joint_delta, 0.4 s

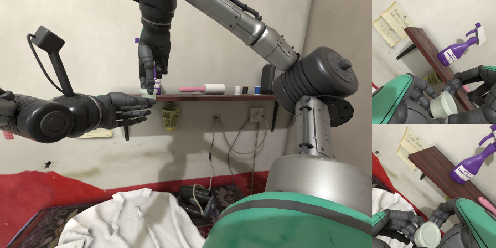R joints 5 127 41 97 105 -103 58, 353 -353 33, 0 0 -100, 80 -60 0, 41, tips 15 18 124, 24 74 125, 6 74 125, -9 41 57, -21 40 52. L joints 148 -6 -118 91 143 15 105, 352 -343 0, -30 -95 0, -94 30 14, 18, tips 15 -28 125, 22 -74 127, 5 -47 125, -12 -51 122, -27 -53 109. Torso joints 398. Camera 57 -78 40, 53 -81 -25, -83 -55 1

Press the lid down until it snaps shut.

R500499500501499501500485t501520496i499489498m500490497r499501499l500502498 L500499499501500500500503t500502500i500499500m500499500r500498500l500498500
